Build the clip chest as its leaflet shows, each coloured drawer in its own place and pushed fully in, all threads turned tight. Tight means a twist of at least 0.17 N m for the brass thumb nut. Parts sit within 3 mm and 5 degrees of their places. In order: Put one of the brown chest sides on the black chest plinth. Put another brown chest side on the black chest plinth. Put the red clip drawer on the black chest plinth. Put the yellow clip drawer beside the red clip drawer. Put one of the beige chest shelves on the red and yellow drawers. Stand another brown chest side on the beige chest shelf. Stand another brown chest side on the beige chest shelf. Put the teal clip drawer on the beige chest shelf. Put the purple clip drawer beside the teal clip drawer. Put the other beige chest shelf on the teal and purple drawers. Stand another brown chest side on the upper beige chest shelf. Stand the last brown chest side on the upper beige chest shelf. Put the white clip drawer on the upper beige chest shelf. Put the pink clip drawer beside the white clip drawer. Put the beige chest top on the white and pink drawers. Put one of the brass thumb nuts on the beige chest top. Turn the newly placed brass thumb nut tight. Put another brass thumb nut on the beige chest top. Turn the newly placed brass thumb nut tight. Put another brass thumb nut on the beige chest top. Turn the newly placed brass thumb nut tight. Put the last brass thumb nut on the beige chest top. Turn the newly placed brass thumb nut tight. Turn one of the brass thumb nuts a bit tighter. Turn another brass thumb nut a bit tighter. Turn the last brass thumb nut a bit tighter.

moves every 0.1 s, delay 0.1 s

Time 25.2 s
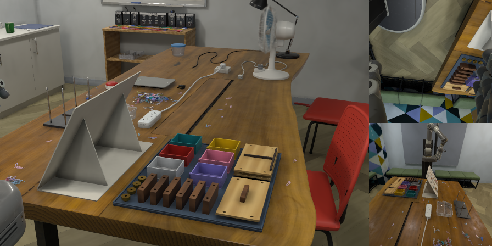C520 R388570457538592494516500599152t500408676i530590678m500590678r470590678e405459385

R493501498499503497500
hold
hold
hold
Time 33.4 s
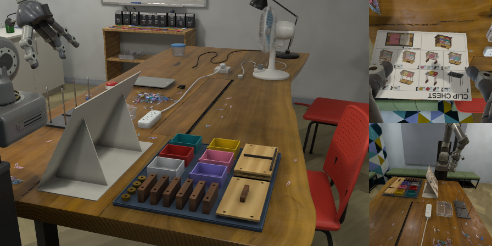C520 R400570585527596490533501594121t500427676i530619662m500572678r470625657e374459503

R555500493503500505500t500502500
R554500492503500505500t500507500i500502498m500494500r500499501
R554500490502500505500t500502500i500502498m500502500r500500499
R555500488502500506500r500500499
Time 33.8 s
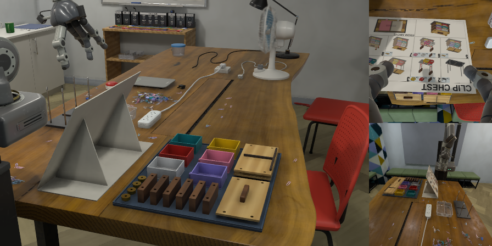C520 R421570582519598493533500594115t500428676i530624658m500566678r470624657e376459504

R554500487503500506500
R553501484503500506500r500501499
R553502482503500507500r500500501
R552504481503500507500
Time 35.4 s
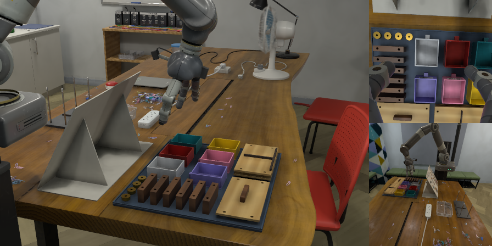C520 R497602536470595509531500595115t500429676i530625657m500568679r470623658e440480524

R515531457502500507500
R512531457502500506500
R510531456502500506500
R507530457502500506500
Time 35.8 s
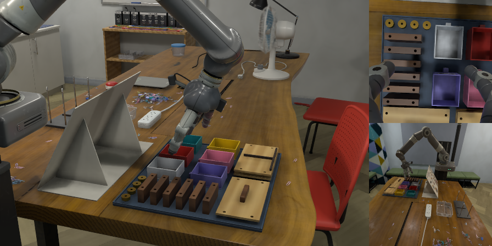C520 R503616517460591513531500595115t500429676i530625657m500568679r470623658e456494516

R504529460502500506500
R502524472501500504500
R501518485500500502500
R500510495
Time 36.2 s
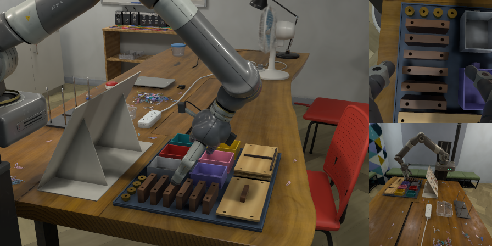C520 R505628502453587516531500595115t500429676i530625657m500568679r470623658e464505509

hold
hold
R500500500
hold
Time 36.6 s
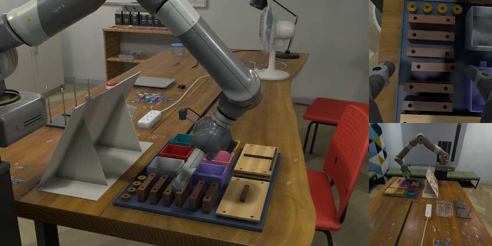C520 R505630501452587515531500595115t500429676i530625657m500568679r470623658e464506509

hold
R503498499
R507497498
R517495495
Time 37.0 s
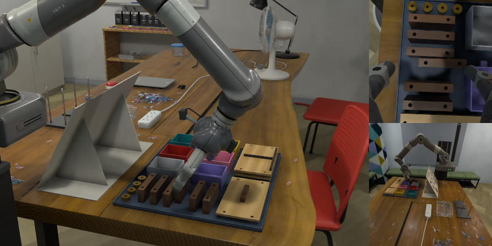C520 R506629501453587515531500595115t500429676i530625657m500568679r470623658e465506508

R526494492
R531495490
R531499490
R523504493
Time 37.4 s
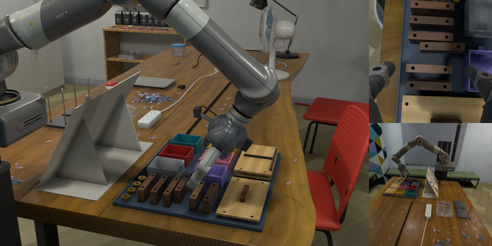C520 R515627497452587515531500595115t500429676i530625657m500568679r470623658e468513506

R511508497
R503507499
hold
hold
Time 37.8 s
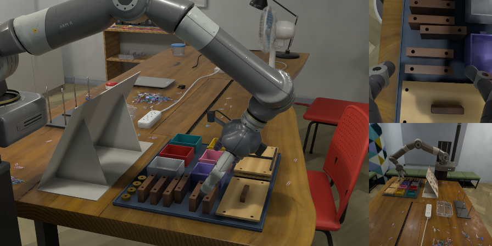C520 R522630495452586515531500595115t500429676i530625657m500568679r470623658e472520504

hold
R500506500
R500513500
R500519500
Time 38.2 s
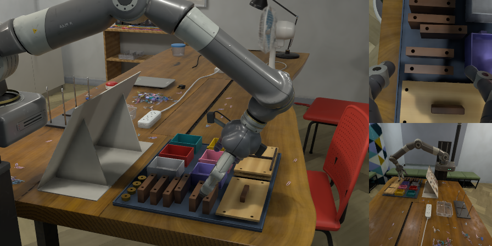C520 R522632495452587515531500595115t500429676i530625657m500568679r470623658e472522504

R500521500
R499519500
R499513500
R500506500
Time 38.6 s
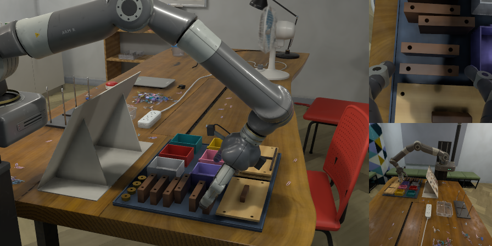C520 R522639495452587515531500595115t500429676i530625657m500568679r470623658e474526504

R500502500
hold
hold
Rt500510500i500502499m500491500r500504496
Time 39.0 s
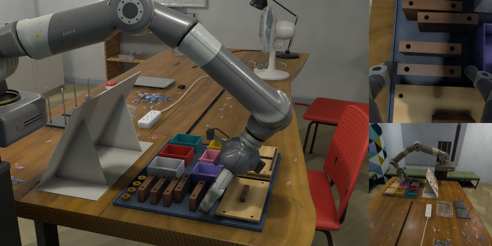C520 R522641495452587515531500595115t500429676i530625657m500568679r470623658e474527504

Rt500513501m500487501
Rt500513501r500504496
Rt500511500m500490500r500504496
Rt500511500m500491500
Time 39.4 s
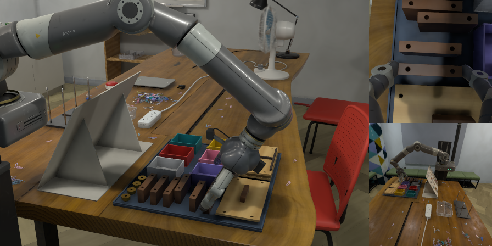C520 R522641495453587515531500595096t500439677i530627655m500559679r470624657e474527504

Rt500513500m500490500r500504496
Rt500516500r500504496
Rt500519499
R500500500t500519499
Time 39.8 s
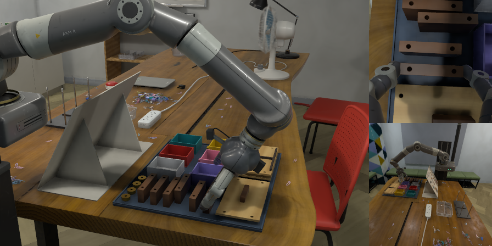C520 R522641495452587515531500595095t500444677i530626655m500562679r470626656e474527504

Rt500518498
hold
hold
R500493500
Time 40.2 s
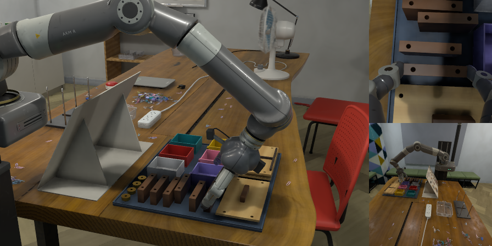C520 R522641495453587515531500595094t500448676i530626655m500566679r470626656e474527504

R500484500
R497470503500501499500
R493460509500503498500
R487458520498505496500
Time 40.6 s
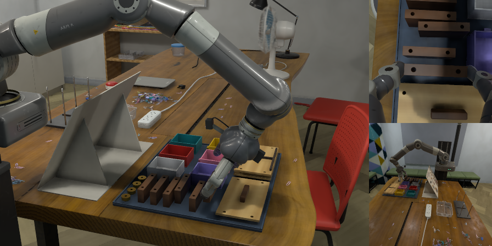C520 R521629497455588516533500594094t500448676i530626655m500566678r470626656e470516505

R480463531497507493500e470445524
R475467537497508492500
R474469538496508492500
R474470538496509492500
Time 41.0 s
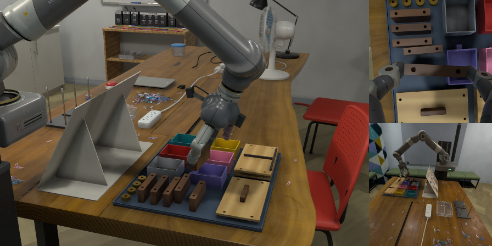C520 R511614512468593516544500590094t500448676i530626655m500566678r470626656e454492515

R474470539496509492500
R474470539495509492500
R474470539495508492500
R475470539494508493500
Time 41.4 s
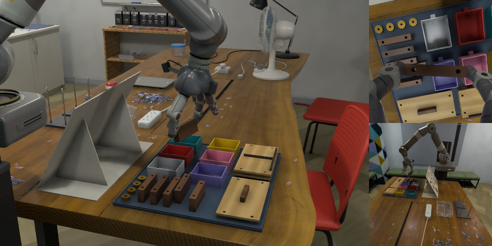C520 R500601529483598512556499583094t500449676i530626655m500566678r470626656e433475523

R475471539494509493500
R475471539494509493500
R474471539494508494500
R475471539495508495500
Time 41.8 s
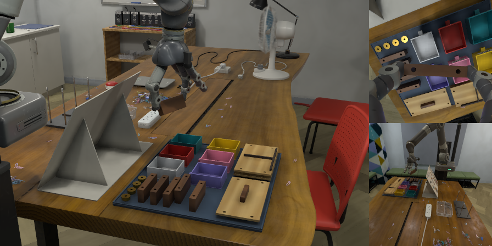C520 R490590544494600506566500575094t500449676i530626655m500566678r470626656e416467526

R475472539496509497500
R475472539497509498500
R475473540498509498500
R475474540499509499500
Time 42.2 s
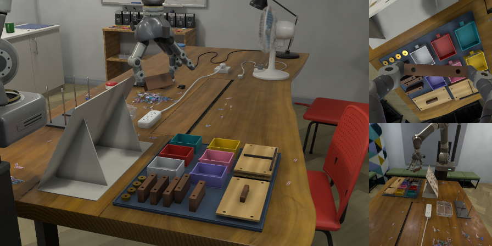C520 R479577562500600501576500566094t500449676i530626655m500566678r470626655e402462524

R474475540500509501500
R474480542500509501500
R473486543500510501500
R471493545500510501500
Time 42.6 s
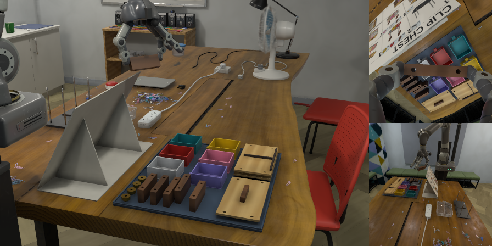C520 R466567582500600500586500552094t500449676i530626655m500566678r470626655e395461524

R471498545500510500500
R471500546500510500500
R471500546501510500500
R471504545501510500500
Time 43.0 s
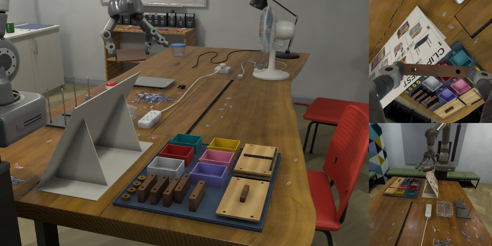C520 R453566603500600499593500537094t500449676i530626655m500566678r470626655e395463531

R472508544501510501500
R472512544501510501500
R473514543501510500500
R472515543502510500500
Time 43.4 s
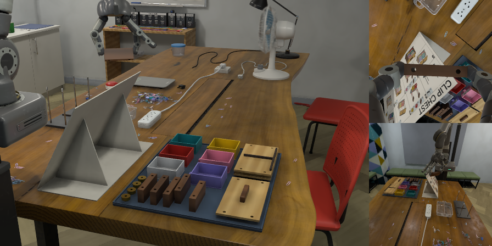C520 R442571620500600499597501524094t500449676i530626655m500566678r470626655e396465539

R472516543504510500500
R473516542506510501500
R473516542508510501500
R473516542510510500500
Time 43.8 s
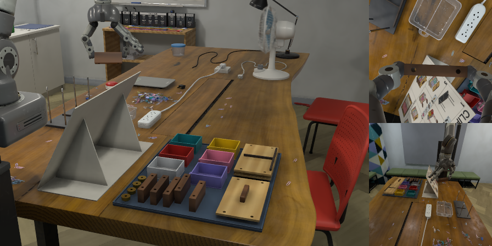C520 R428579642499600506600501506094t500449676i530626655m500566678r470626655e394471553

R473516542512509500500
R473516541513509500500
R473517541513510499500
R472517541513510498500
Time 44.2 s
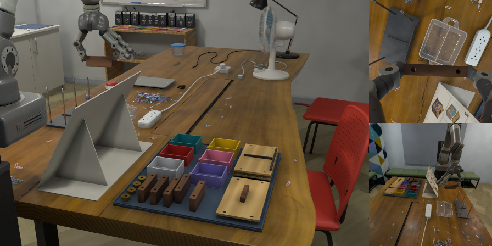C520 R416586661502597523600500491094t500449676i530626655m500566678r470626655e390474560

R472517541512510498500
R473517542512510498500
R473516542513510497500
R474516539512509497500
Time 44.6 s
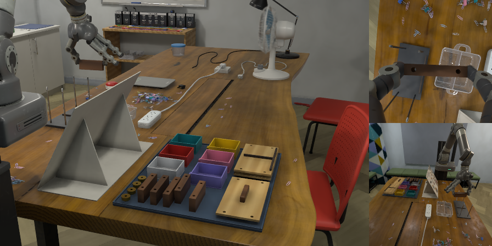C520 R405593677508593536597500478094t500449676i530626655m500566678r470626655e384479567

R476514535511508497500
R484510526508506497500
R490506516505504498500
R497502507503502499500
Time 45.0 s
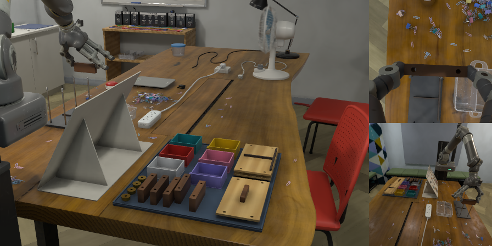C520 R395599692516587546594500466094t500449676i530626655m500566678r470626655e371487576

hold
R501499500
hold
R500499499
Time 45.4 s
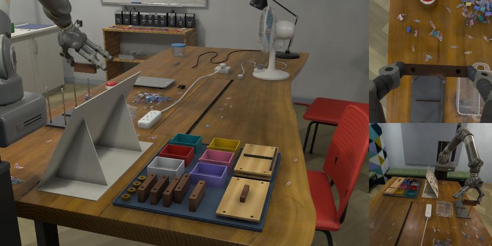C520 R395599692517587547594500466094t500449676i530626655m500566678r470626655e370488576

R497501495501500499500
R493502491
R489504488
R489506488
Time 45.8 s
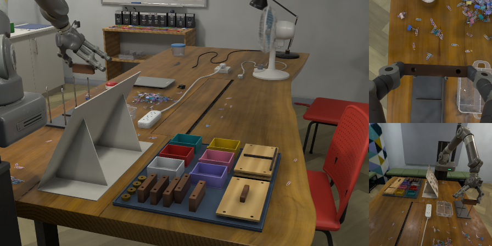C520 R392600689517586548594500466094t500449676i530626655m500566678r470626655e367486574

R494508493500500499500
R498508498
R501509500
R501509499
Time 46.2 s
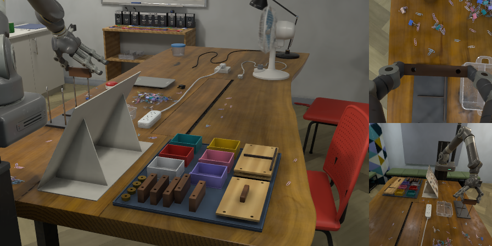C520 R391604687518586548594499466094t500449676i530626655m500566678r470626655e365487575

R500508499
R500507500
R500505500
hold
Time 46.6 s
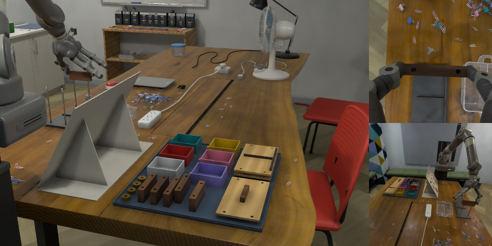C520 R391607687518586548594499466094t500449676i530626655m500566678r470626655e365488576

hold
hold
R500506500
R500513500
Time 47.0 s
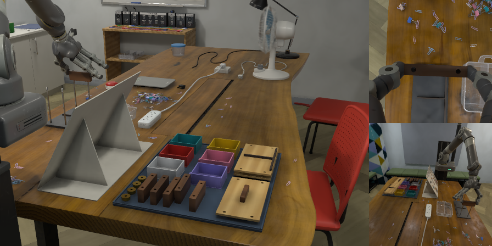C520 R391607687518586548594499466094t500449676i530626655m500566678r470626655e365488576

R500522500
R501529500
R501532500
R500532500
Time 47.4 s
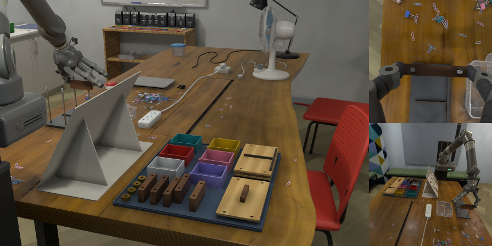C520 R391620687518586548594499466094t500449676i530626655m500566678r470626655e364495582

R500532499
R500532499
R500531500
R500527500
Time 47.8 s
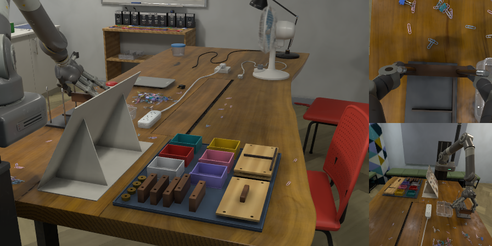C520 R391634687518586547594499466094t500449676i530626655m500566678r470626655e364503588

R500520500
R500512499
R500506499
hold
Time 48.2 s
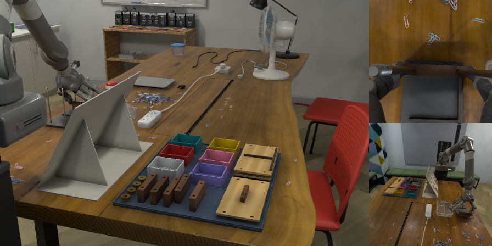C520 R391640687518586548594499466094t500449676i530626655m500566678r470627655e363507590

hold
Rt500499500m500491501r500501499
Rt500499500m500499500r500501500
Rt500499500m500501500
Rt500498500m500503500
Rt500497500m500504500
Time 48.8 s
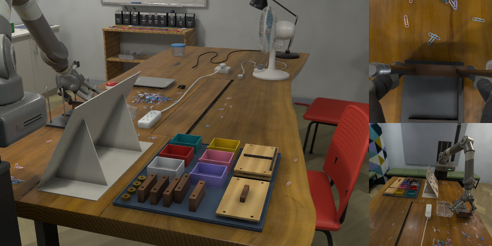C520 R391640687518586548594499466098t500446676i530626655m500568678r470627655e363507590

Rt500489500m500509500r500499501
Rt500475499i500499501m500512500r500498502
Rt500469500m500519500
Rt500470499
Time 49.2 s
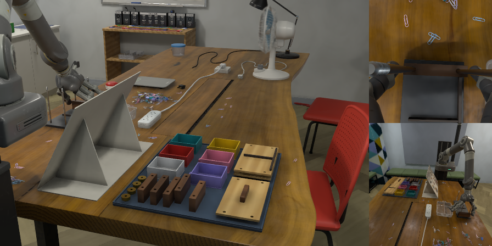C520 R391640687518586548594499466131t500427677i530626656m500582679r470627655e363507590

Rt500484501i500499501r500497502
Rt500490500
Rt500498501
Rt500496499r500499501
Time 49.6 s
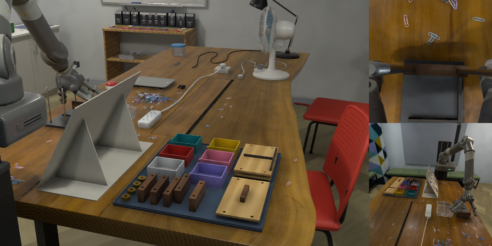C520 R391640687518586548594499466152t500409677i530625657m500590678r470624657e363507590

Rt500500499m500499500
R500495500t500508499m500491500r500501500
R500488500t500512499m500488499
R501476500m500490499
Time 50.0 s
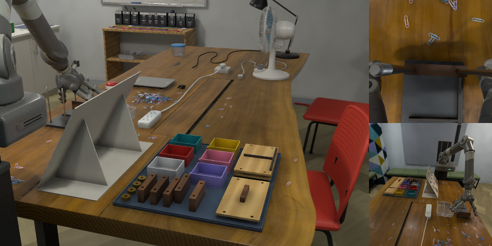C520 R391638687518586548594499466144t500415677i530625657m500582679r470625656e363505589

R501462500t500508499m500490499
R500451500t500507500m500490500
R499448500t500507500m500495500e506470478
R501447499499500501500t500507500m500495500e510471477
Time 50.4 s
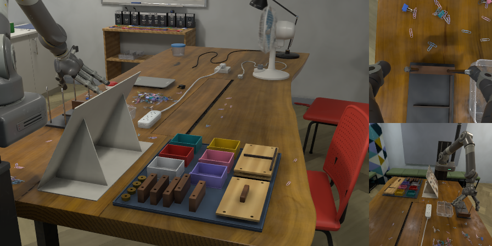C520 R391618687518586548594499466123t500424676i530625657m500571678r470625657e365493581

R505447496498499501500t500499501i500499501m500494501r500499501e512472476
R514455487495495502500t500506501i500496503m500481501r500496503e523474477
R526467475490491503500t500501499i500499500m500499500r500499500e538476479
R534477467486488503500t500504499i500501499m500504499r500501499
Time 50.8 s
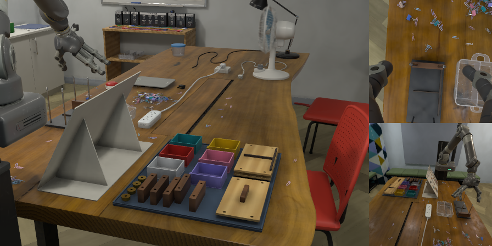C520 R397599681513590542596499473108t500428677i530622659m500559679r470622659e375482571

R536480464485487503500
R534482462485487503500
R534483461485487503500
R534484461485487502500
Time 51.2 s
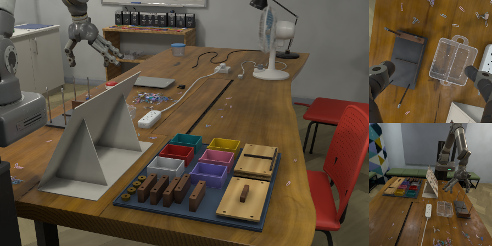C520 R412591664503597524600499493115t500429676i530625657m500568678r470625657e389476563

R533484461485487501500
R531485459486488500500
R531485458488488500500
R530485457491487500500
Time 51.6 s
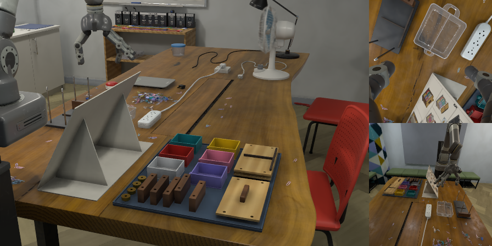C520 R426584645500600506599499512115t500429676i530625657m500568678r470625657e394473557

R529486456494487499500
R529486456496488499500
R528486455498488500500
R528487454499488500500
